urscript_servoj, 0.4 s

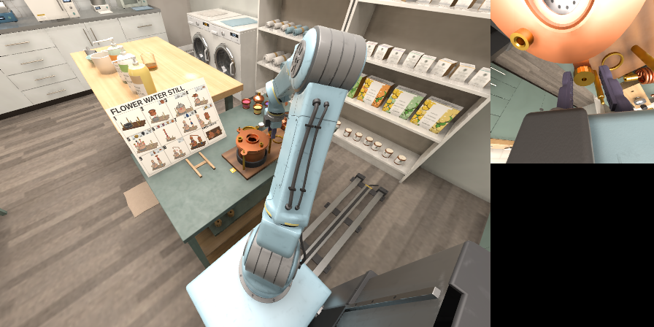R joints 64 27 24 107 -29 58 -110, 385 -344 139, 0 0 -100, 87 -49 0, 37. Torso joints 417. Base. Camera 0 134 642, 51 -43 -75, -65 -76 0
servoj([1.1196, 0.4667, 0.4108, 1.8654, -0.5134, 1.0042, -1.9180])
rq_move(125)
set_torso([0.417])
set_base([0.000, 0.000, 0.0000])

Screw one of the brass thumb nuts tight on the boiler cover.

servoj([1.2910, 0.5322, 0.6294, 1.8299, -0.6729, 1.0613, -2.6952])
set_torso([0.418])
